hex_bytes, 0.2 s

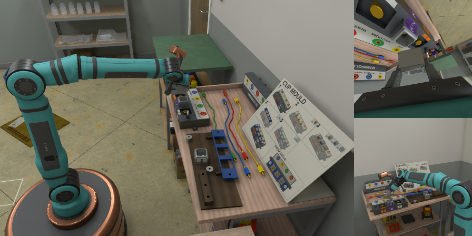R 29 659 1130, 25 74 63, -93 1 37, 53. Camera 1671, 0 61 79, 100 0 0

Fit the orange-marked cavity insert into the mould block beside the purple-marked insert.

7C686E91F66380A63F9AE
